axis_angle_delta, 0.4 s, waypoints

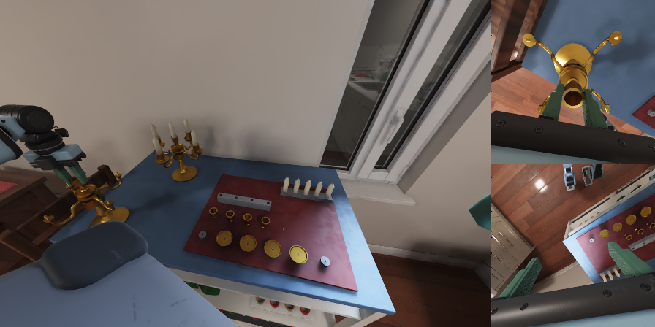R 335 -147 480, 0 0 -100, 0 100 0, 110. L 233 726 225, 0 0 -100, 62 -78 0, 30. Base. Head 30 36. Camera 164 44 588, 70 40 -59, 50 -87 0

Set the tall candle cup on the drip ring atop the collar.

right position: 0.0 0.0 0.0; rotation: -0.48 0.87 0.14 0.2
left position: 0.0 0.0 -0.1; rotation: 0.13 -0.23 0.96 0.3; gripper: 4.2
base: 0.0 0.0 0.0
